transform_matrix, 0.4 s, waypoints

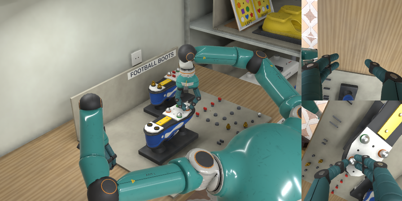R 495 -6 172, 0 0 -100, 59 81 0, 12, tips 0 -15 146, 12 14 147, -12 14 147. L 349 458 177, 0 -1 -100, 91 41 0, 62, tips 0 40 145, 12 -39 146, -12 -39 147. Base. Camera -741 850 1076, 76 -42 -50, -51 -86 -5
right matrix: -0.810 0.587 0.004 0.495 0.587 0.810 -0.004 -0.006 -0.006 -0.001 -1.000 0.172; gripper: 0.012; thumb: 0.000 -0.015 0.146; index: 0.012 0.014 0.147; middle: -0.012 0.014 0.147
left matrix: -0.406 0.914 0.004 0.349 0.914 0.406 -0.011 0.458 -0.011 -0.001 -1.000 0.177; gripper: 0.062; thumb: 0.000 0.040 0.145; index: 0.012 -0.039 0.146; middle: -0.012 -0.039 0.147
base: 0.000 0.000 0.000

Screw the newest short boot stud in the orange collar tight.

right matrix: -0.672 0.740 0.003 0.495 0.740 0.672 -0.006 -0.006 -0.006 -0.002 -1.000 0.173; gripper: 0.000; thumb: 0.000 -0.004 0.142; index: 0.012 0.008 0.144; middle: -0.012 0.007 0.144
left gripper: 0.063; thumb: 0.000 0.041 0.145
